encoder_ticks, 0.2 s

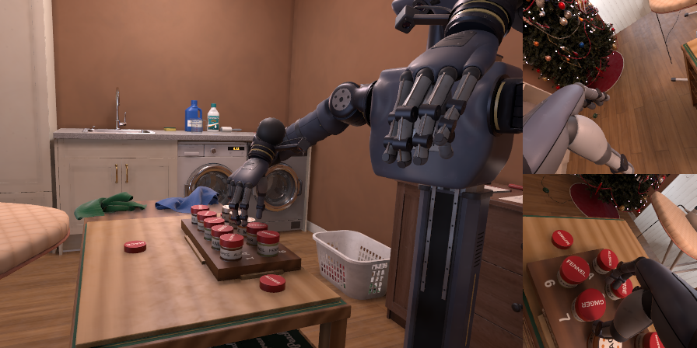R joints 12 59 -21 138 44 -75 34, 419 -229 99, 2 2 -100, 95 31 2, 59, tips 15 9 124, 24 83 125, 6 84 126, -10 41 63, -22 40 57. L joints 87 53 -62 112 66 -93 53, 545 225 302, 0 0 -100, -100 0 0, 96, tips 15 12 123, 21 -106 124, 4 -106 125, -13 -107 122, -28 -104 102. Torso joints 632. Base. Camera 956 428 334, -64 -75 -16, -76 65 4
2189,2720,1813,3613,2549,1190,2433,59,15,9,124,24,83,125,6,84,126,-10,41,63,-22,40,57,3034,2647,1337,3323,2802,990,2651,96,15,12,123,21,-106,124,4,-106,125,-13,-107,122,-28,-104,102,632,0,0,2048

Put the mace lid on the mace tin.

2233,2733,1828,3536,2616,1209,2368,59,15,10,124,24,83,125,6,83,126,-10,41,64,-21,40,58,3034,2647,1337,3323,2802,990,2651,96,15,12,123,21,-106,124,4,-106,125,-13,-107,122,-28,-104,102,632,0,0,2048
